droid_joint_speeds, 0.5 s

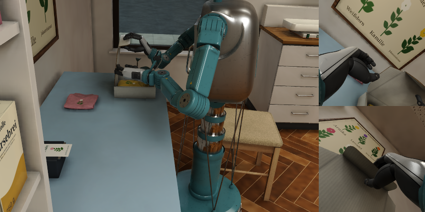R joints 44 38 -84 108 -89 -71 119, 500 -80 258, 96 27 -5, 5 1 100, 30, tips 15 28 124, 21 74 125, 4 74 126. L joints 6 45 -45 129 -54 -45 172, 445 135 208, 65 -76 -4, -76 -65 0, 24, tips 15 -27 124, 21 -67 125, 4 -66 125. Torso joints 356. Base. Camera -11 1495 710, 18 -88 -44, -97 -22 5

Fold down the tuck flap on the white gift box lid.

[-0.02, 0.01, 0.00, 0.02, 0.06, 0.04, -0.04, 0.55, 0.000, -0.015, 0.002, -0.001, 0.014, 0.001, 0.000, 0.012, 0.000, 0.00, 0.00, 0.00, 0.00, 0.00, 0.00, 0.00, 0.75, 0.000, 0.000, 0.000, 0.000, 0.000, 0.000, 0.000, 0.000, 0.000, 0.000, 0.000, 0.000, 0.000]
